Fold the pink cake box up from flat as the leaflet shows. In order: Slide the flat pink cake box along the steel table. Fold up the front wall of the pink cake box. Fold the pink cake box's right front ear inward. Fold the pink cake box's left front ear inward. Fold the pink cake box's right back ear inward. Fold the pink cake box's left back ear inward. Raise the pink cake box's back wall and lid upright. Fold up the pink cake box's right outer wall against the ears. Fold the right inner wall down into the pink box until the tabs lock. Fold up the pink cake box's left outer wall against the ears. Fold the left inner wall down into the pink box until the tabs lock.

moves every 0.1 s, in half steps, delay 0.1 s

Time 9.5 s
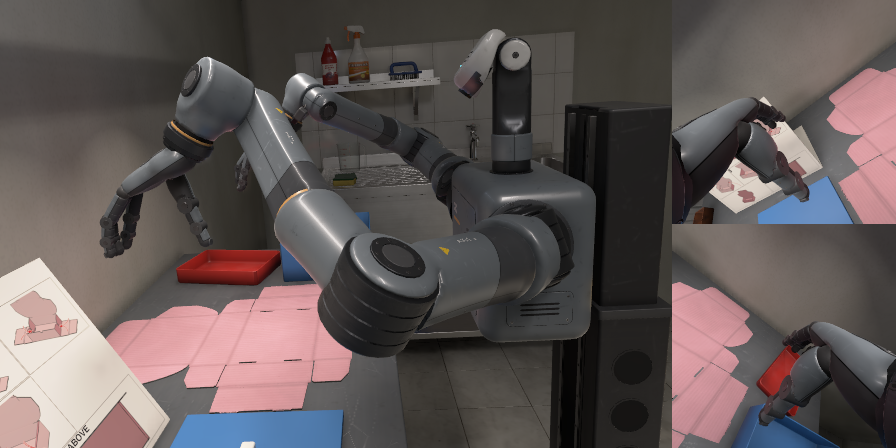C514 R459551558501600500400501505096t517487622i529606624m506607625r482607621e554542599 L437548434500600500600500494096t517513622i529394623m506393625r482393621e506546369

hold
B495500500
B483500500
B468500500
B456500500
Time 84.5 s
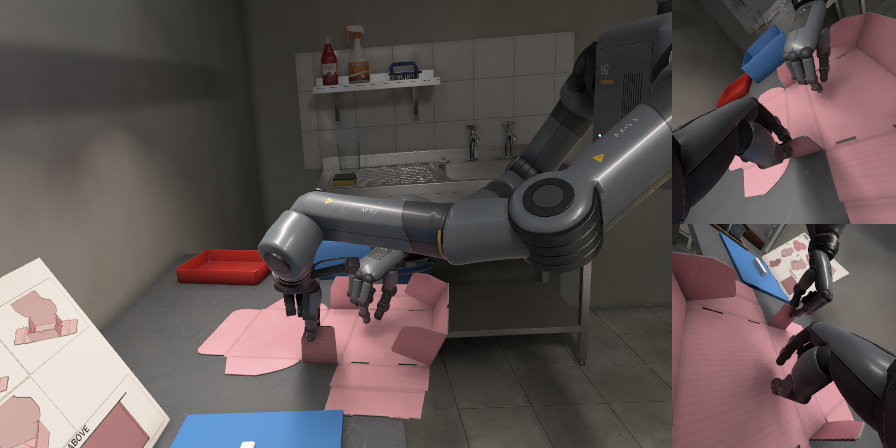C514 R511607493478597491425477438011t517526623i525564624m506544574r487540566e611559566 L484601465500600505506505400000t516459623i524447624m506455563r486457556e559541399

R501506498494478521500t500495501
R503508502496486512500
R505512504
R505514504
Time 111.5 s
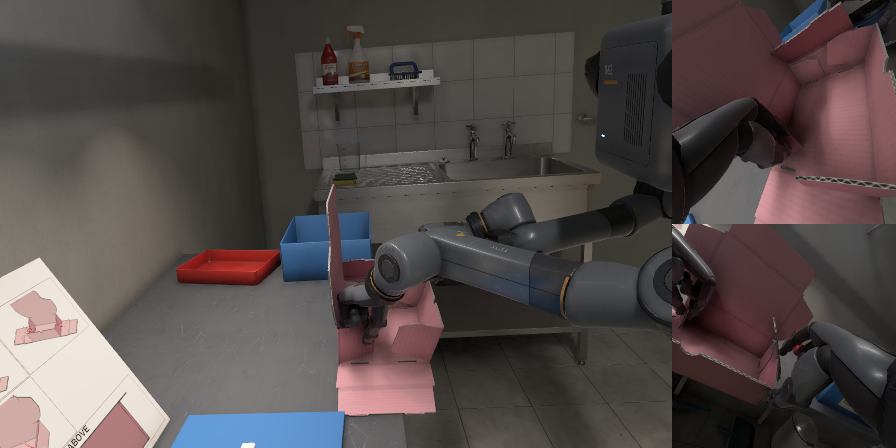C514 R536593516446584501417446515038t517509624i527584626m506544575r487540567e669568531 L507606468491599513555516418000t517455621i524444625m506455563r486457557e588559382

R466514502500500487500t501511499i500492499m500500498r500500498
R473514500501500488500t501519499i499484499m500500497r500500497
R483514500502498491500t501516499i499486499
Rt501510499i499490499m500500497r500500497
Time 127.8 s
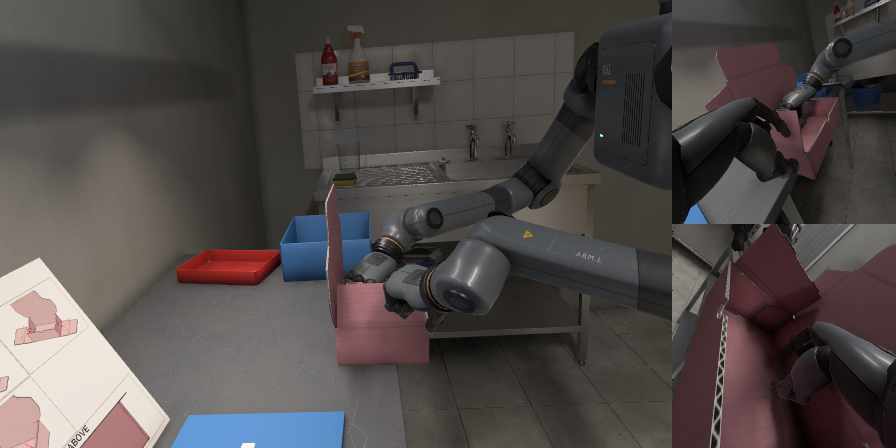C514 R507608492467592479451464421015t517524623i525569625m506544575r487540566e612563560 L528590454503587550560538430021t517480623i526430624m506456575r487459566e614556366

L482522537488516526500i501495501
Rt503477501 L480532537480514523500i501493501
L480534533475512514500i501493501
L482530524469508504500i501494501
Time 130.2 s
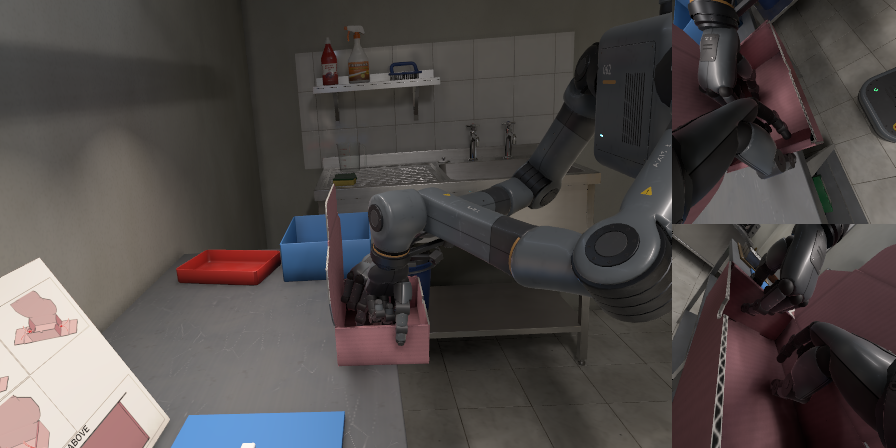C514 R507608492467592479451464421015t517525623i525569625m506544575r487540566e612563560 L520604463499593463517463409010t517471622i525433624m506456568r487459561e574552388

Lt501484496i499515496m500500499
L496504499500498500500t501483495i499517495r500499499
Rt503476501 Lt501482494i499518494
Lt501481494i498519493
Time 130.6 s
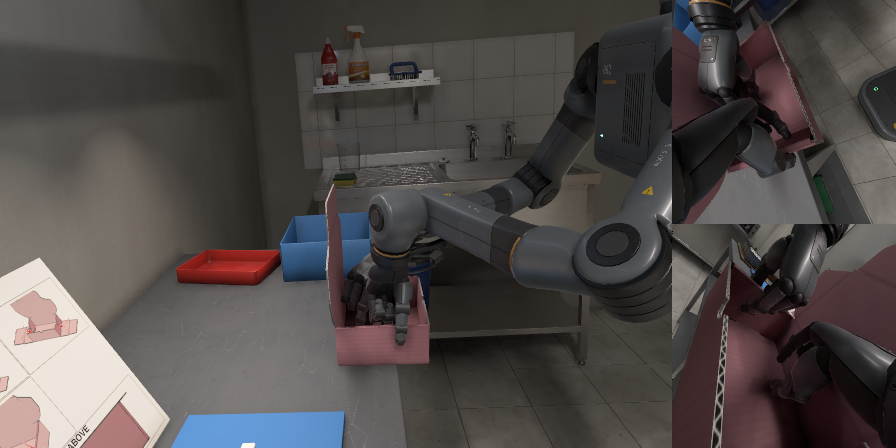C514 R507608492467592479451464421015t517525623i525569625m506544575r487540566e612563560 L520604463499593463517464408009t517470623i525433624m506456568r487459560e574552387

Lt501480494i498521493m500500499r500500499
hold
L496504499497498500500t502478493i498522492
Lt502477492i498523491r500500499
Lt502477492i498524490m500499499
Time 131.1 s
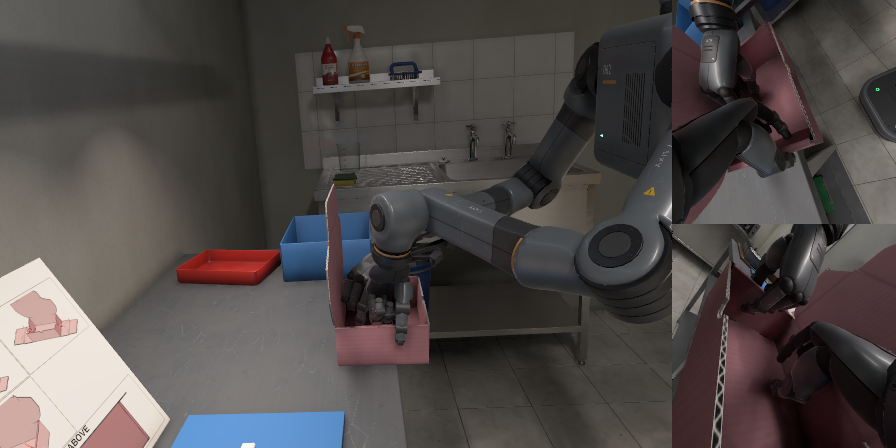C514 R507608492467592479451464421015t517525623i525569625m506544575r487540566e612563560 L520604463498593463518464408008t516469623i525434625m506456567r487458559e574552387

Lt503476491i498525489
L494504498
L496504499497498498500t503475490i498525489m500500499r500499499
L494504501t503474490i498525490
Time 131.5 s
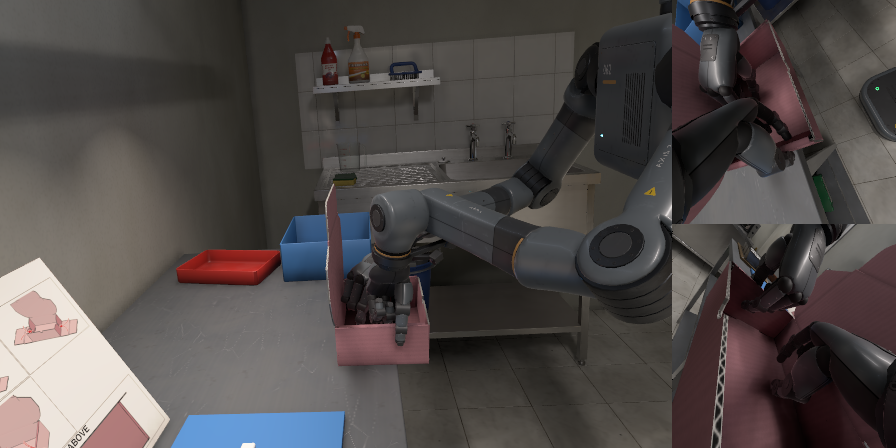C514 R507608492467592479451464421015t517525623i525569625m506544575r487540566e612563560 L520604462499593463518464409004t517467622i525438623m506455566r487458558e574552387

hold
L494502505499500502500t503474489m500500499
Rt503476500 L494502505499498502500t503472487i498520490r500500499
Lt503471487i498521490m500500499
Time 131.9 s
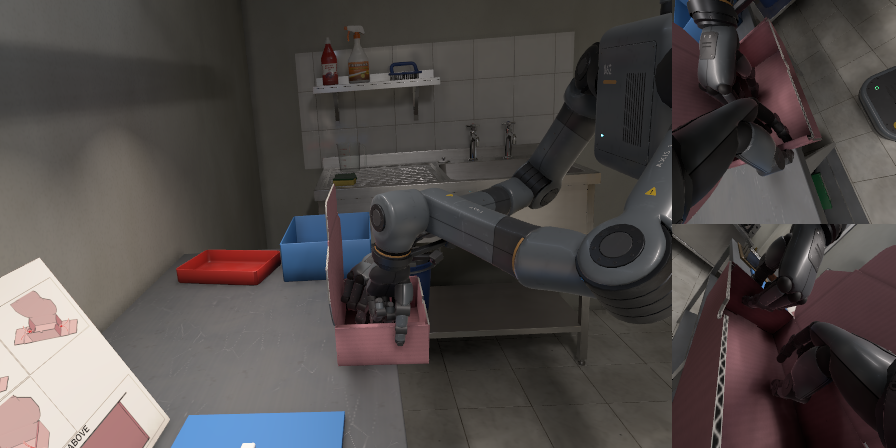C514 R507608492467592479451464421015t517525623i525569625m506544575r487540566e612563560 L521604462499593462519463409000t516464622i524444622m506455565r486457558e574552387

Lt504471487
R507532508
hold
hold
Rt504478502 L494502501507498500500t503476491i499517492m500500499
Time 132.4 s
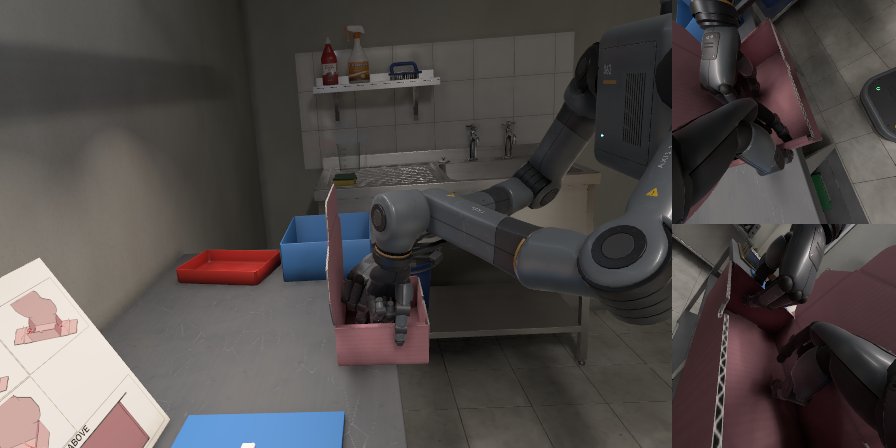C514 R507609492467592479451464421015t517524622i525569625m506544575r487540566e612563560 L521604462499593463520464409000t516464622i524444622m506455564r486457557e575552387

L496500499514498501500t503479493i499514494
L497500498517498500500t502482494i499512495
L498502496520496500500t502484494i499511495
L498506496527496498500t502486495i499510496
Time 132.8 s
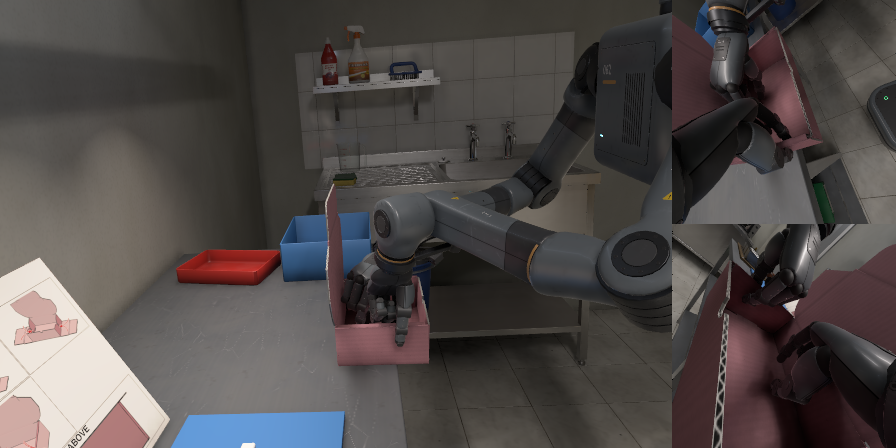C514 R507609492467592479451464421014t517525623i525569625m506544575r487540566e612563560 L521604461499596474521475406000t516462622i524443623m506455563r486457557e578553383

L496510495532498497500t502487495
L496516495537498498500t502488496i499510496
L496522495536498499500t502487496i499511496
L496530495521498498500
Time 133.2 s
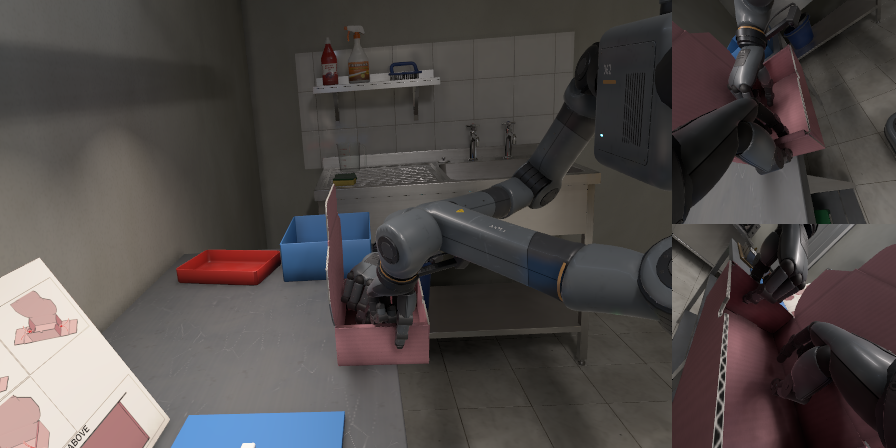C514 R507609492467592479451464421014t517526623i525569625m506544575r487540566e612563560 L521604461499600498523498403000t515463622i524444623m506454563r486457557e586554378

L496536495508498496500t504486495
L496540495
R502532504 L496544495
Rt503477501 Lt504485496
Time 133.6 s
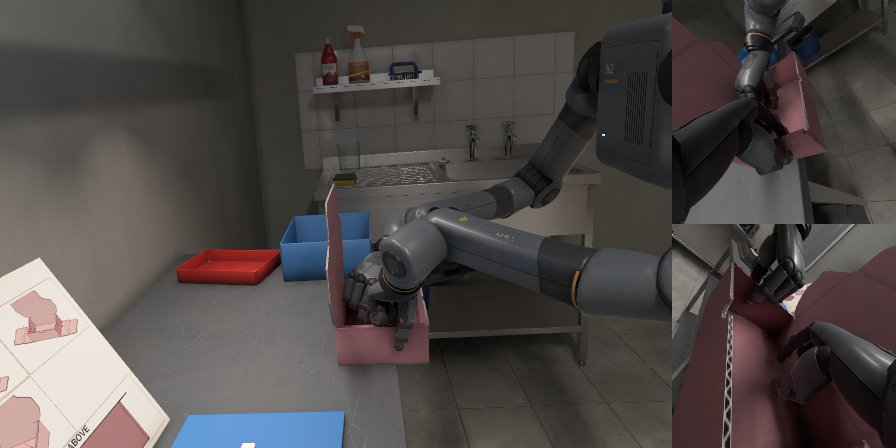C514 R507608492467592479451464421015t517525623i525569625m506544575r487540566e612563560 L521605461497600505523505403000t514465622i524446622m506453562r486457556e589555376

L498542493
hold
hold
R499516504 L498524493t505484495
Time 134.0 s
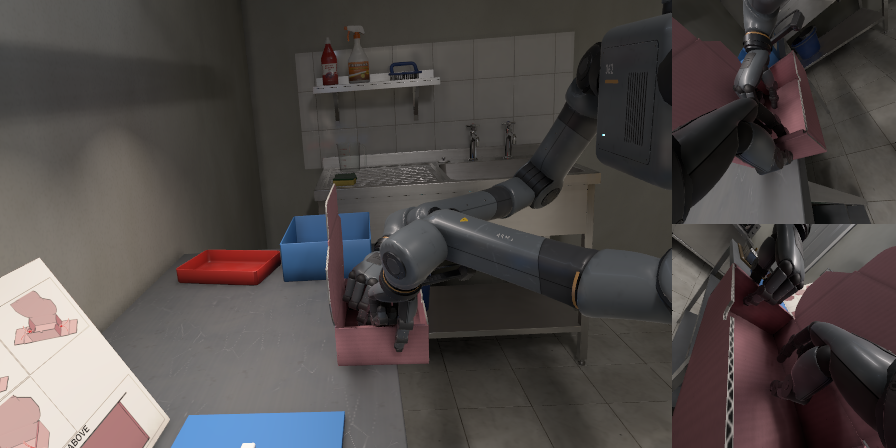C514 R507608492467592479451464421016t517523623i525569625m506544575r487540566e612563560 L521605462497600505523505403000t514466623i524447622m506454562r486457556e589555376

R499496504t503479501 L498508493
R503460510499502494500 L498506493
R511424516499504494500t500489500
R515404516499506494500t498509500 Lt504485495
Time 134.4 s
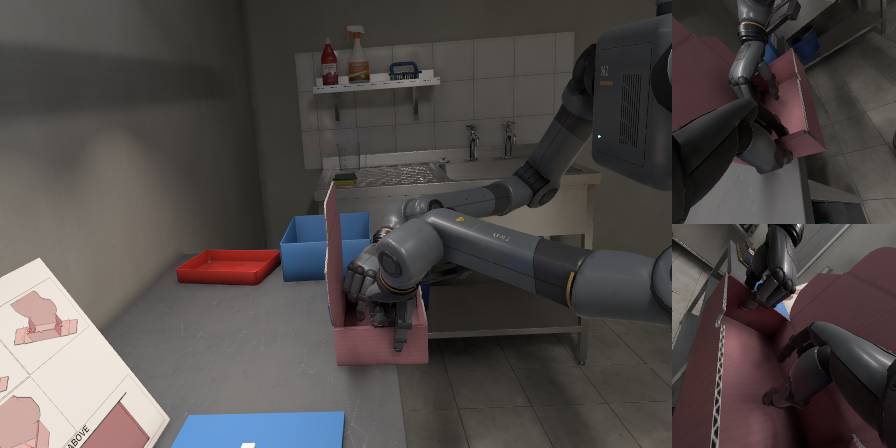C514 R508602494470593479449466421035t520504624i525569625m506544575r487540566e614563561 L520605461499600504523504403000t514465623i524446622m506454562r486457557e589555376

R517404520498506493500t497517500 L500506500
R523412530498506493500t498518499e514486525 L493506500
R530422540500506493500 L484506501
R539438554500506493500 L472506501
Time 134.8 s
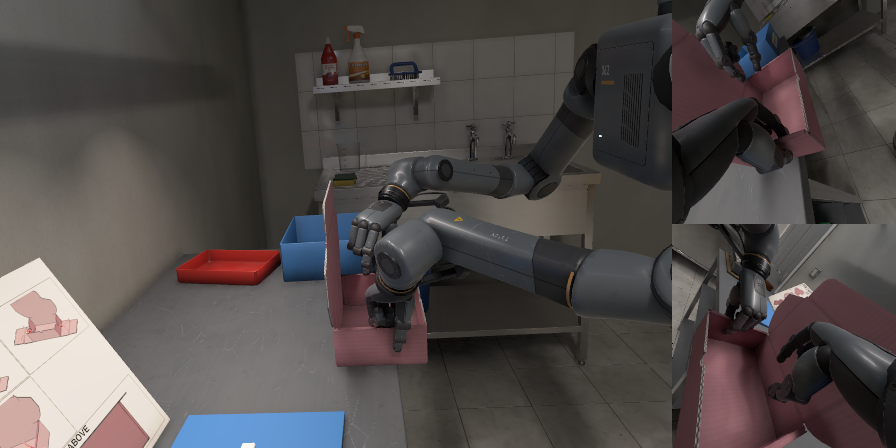C514 R513582499473594480444467424020t517520624i525569625m506544575r487540566e616560567 L519605461500600504523504403000t514464623i524446623m506455562r486457557e588555376

R546452565499506492500 L463506502
R553466572499504492500 L455506504
R555476576500504493500 L452506504
R552482571499506494500 L452506504
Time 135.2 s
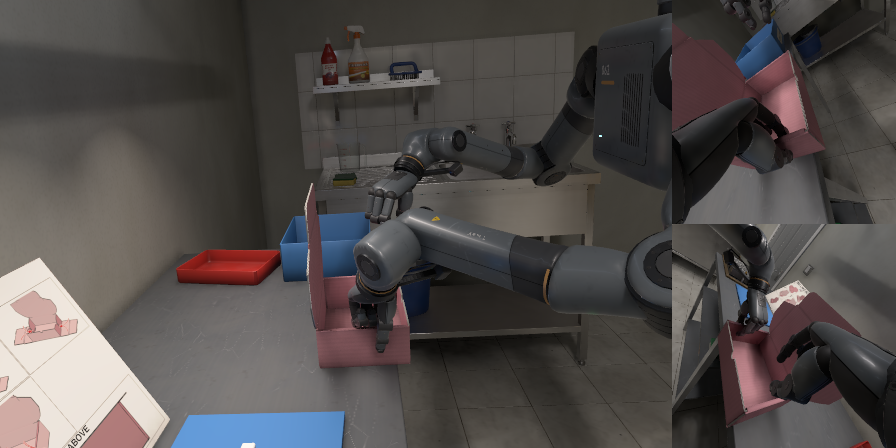C514 R525572513477595481439470427017t517523623i525569625m506544575r487540566e626554577 L511605461500600504523504403000t514464623i524445623m506455562r486457557e583554379

R546486565500506493500 L456506502
R534490551499506492500 L463506500
R520496533499504492500 L472504501
R510498517 L480506500
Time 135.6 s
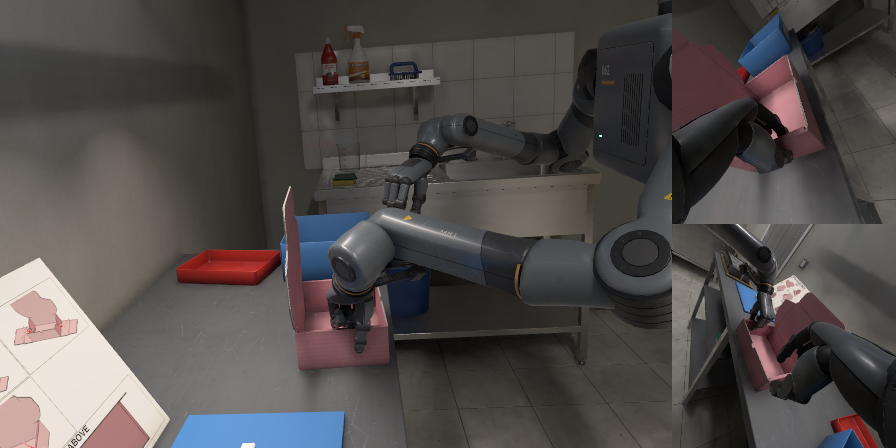C514 R534568526481596481434473430017t517523623i525569625m506544575r487540566e639548583 L503605462500600504523504403000t515464623i524445623m506455562r486457557e577552384

L486506499
hold
hold
Lt502486496
R498502499500502500500
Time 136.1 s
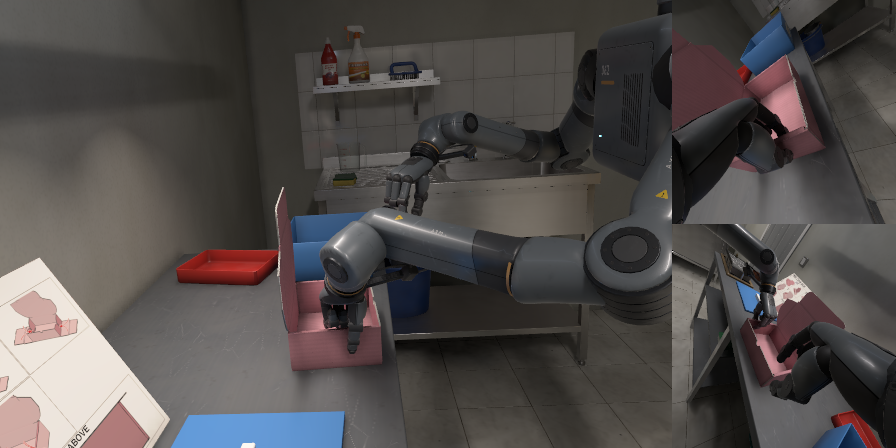C514 R535568527482597481434474430017t517523623i525569625m506544575r487540566e640546584 L501605462500600504524504403000t515464623i524445623m506455562r486457557e575552385

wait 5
R498500499
hold
hold
hold
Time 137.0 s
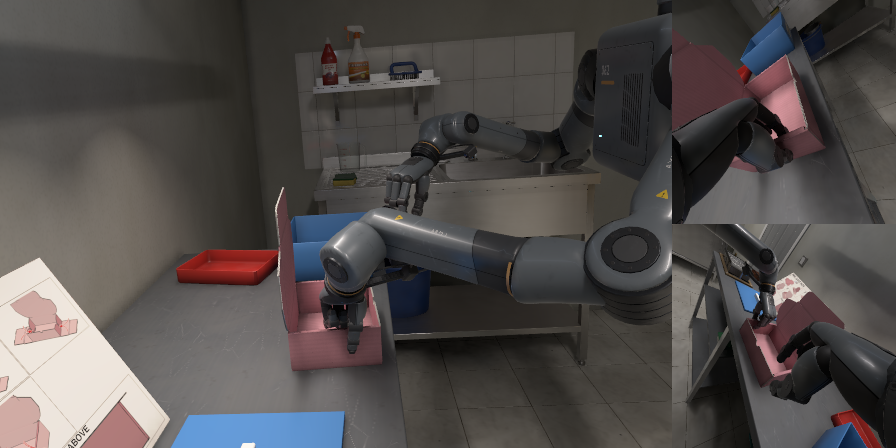C514 R535568527482596481433474430017t517523623i525569625m506544575r487540566e640547583 L501605462500600504524504403000t514464623i524445623m506455562r486457557e575552385

L500504500t501493498i500505498
Lt500501500i500501500
L498500499i500499500
L498488499t500501500i500498500
R500500500 L497450498506492502500t500502500i500498500
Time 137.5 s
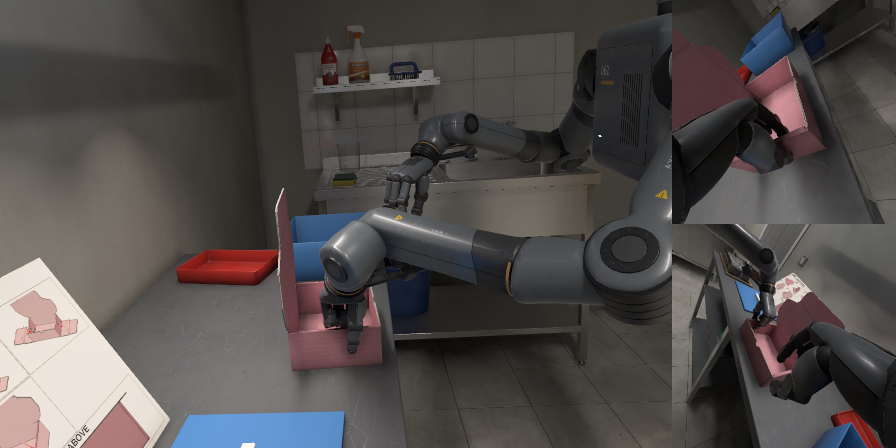C514 R535568527482597481433474430017t517523623i525569625m506544575r487540566e640547583 L501605462500600504524504403000t514466623i524444623m506455563r486457557e575552385

L498410499509486504500t500502500i500498500m500499500
L513396490509484504500t501510500i501490501m500501504r500501504
L528402479511484506500t502512500i501487501m500502507r500502506
L552424464511484506500i501489501m500501508r500502507
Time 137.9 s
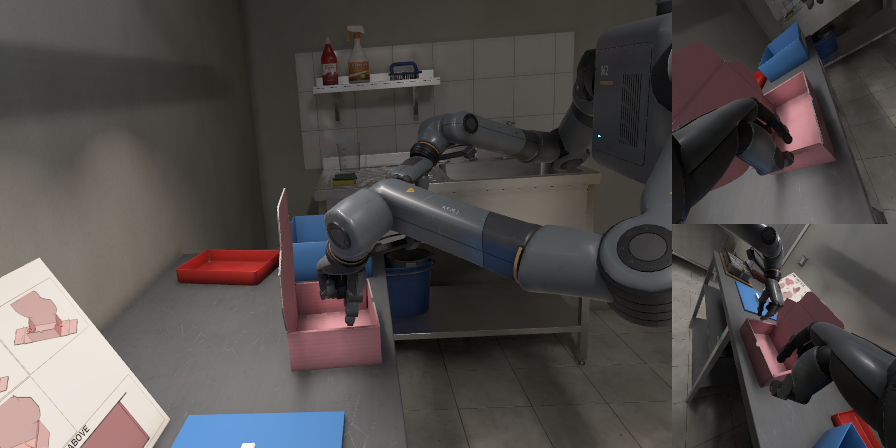C514 R534568527482597481433474430017t517523623i525569625m506544575r487540566e641547583 L501589461497600509532510406006t514469623i525440623m506455564r487458557e577550380

L572446451510484503500m500500506r500501505
L580462447510484503500t501502500m500499505r500500504e594504441
L577472450511484506500i500499500r500500503e602504451
L559482462509484504500
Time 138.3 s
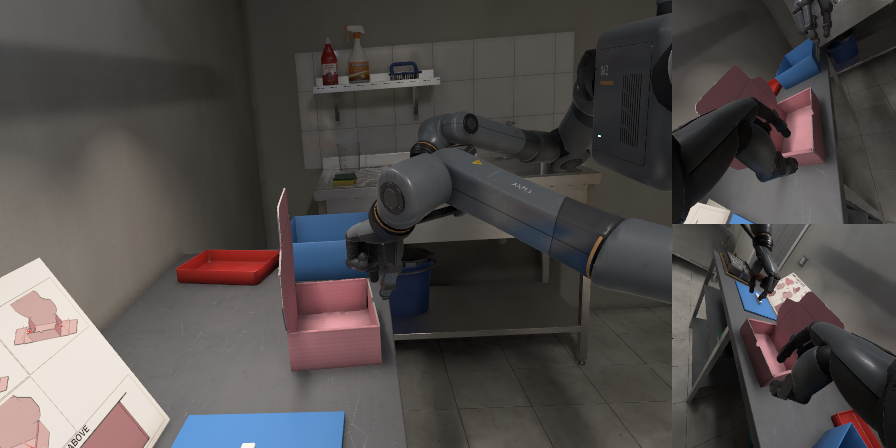C514 R535568527482597481433474430017t517523623i525569625m506544575r487540566e641547583 L515575452491598517542519411020t516479623i526429624m506456572r487460565e594550367

L538490476509486502500m500500501
L518496489506492502500
hold
hold
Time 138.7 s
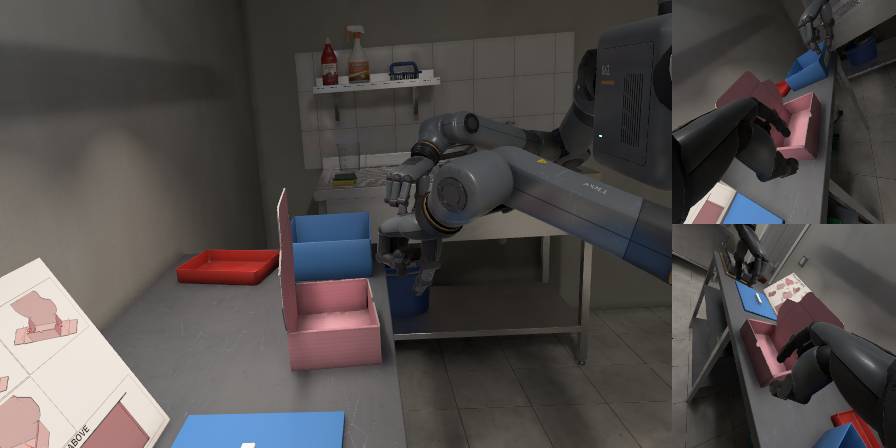C514 R535568527482596481433474430017t517523623i525569625m506544575r487540566e641547583 L524572446486597522550526417021t517479623i526429624m506456574r487460567e608550361

hold
hold
hold
hold
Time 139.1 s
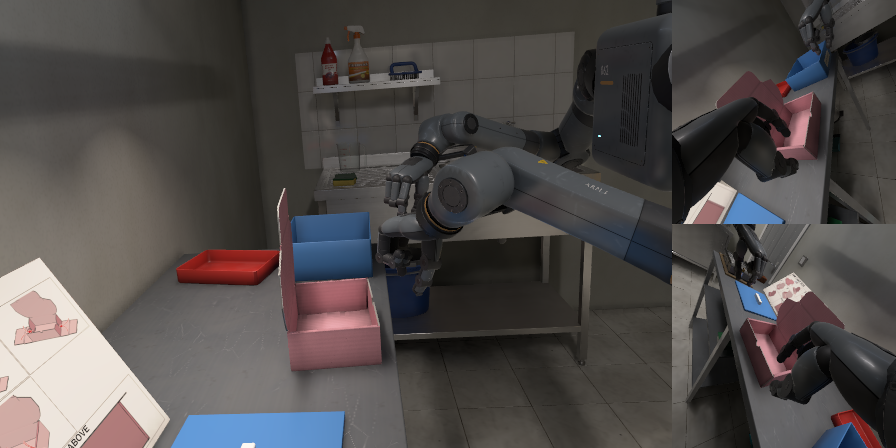C514 R535568527482597481433474430017t517523623i525569625m506544575r487540566e641547583 L524572446486597522550526417021t517479623i526429624m506456575r487460567e608550361

L500502500
hold
hold
hold
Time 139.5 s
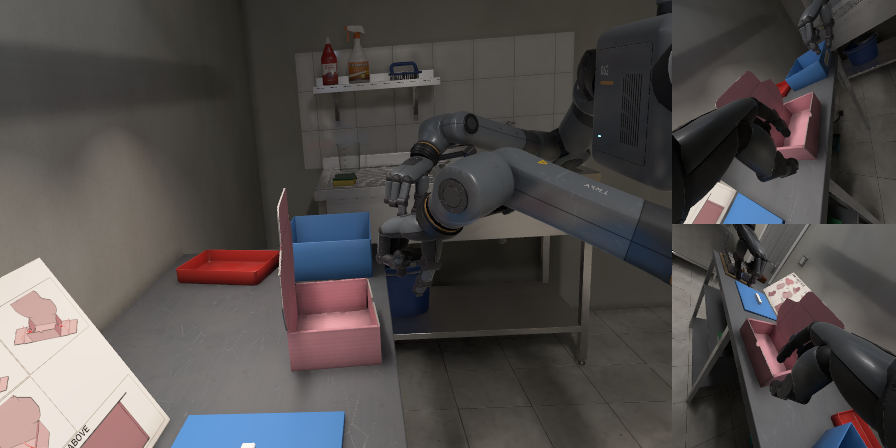C514 R535568527482597481433474430017t517523623i525569625m506544575r487540566e641547583 L524572446486597522550526417021t517479623i526429624m506456575r487460567e609550361

hold
hold
hold
hold
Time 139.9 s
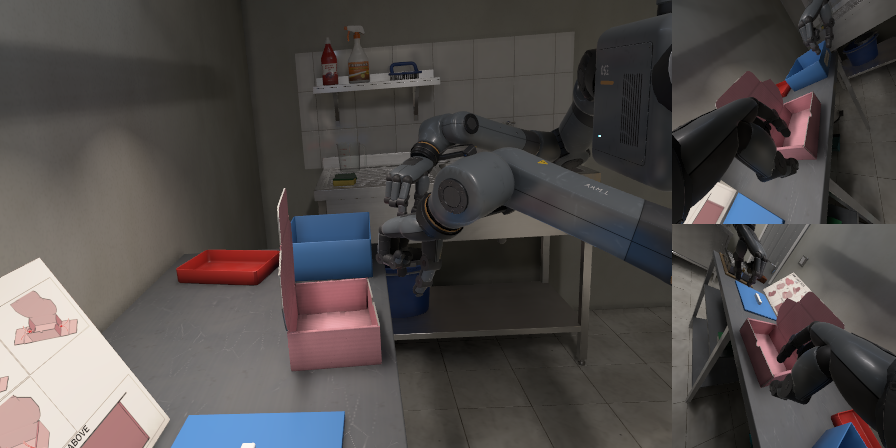C514 R535568527482597481433474430017t517523623i525569625m506544575r487540566e641547583 L524572446486597522550526417021t517479623i526429624m506456575r487460567e609550361

hold
hold
hold
hold
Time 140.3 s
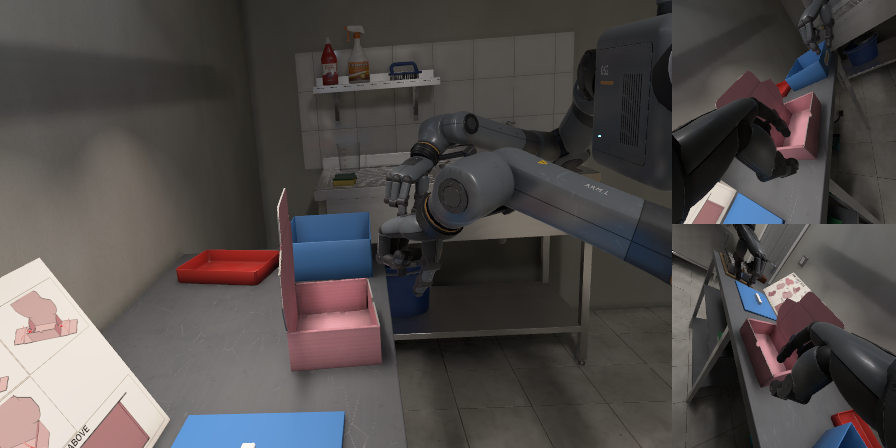C514 R535568527482597481433474430017t517523623i525569625m506544575r487540566e641547583 L524572446486597522550526417021t517479623i526429624m506456575r487460567e609550361

done
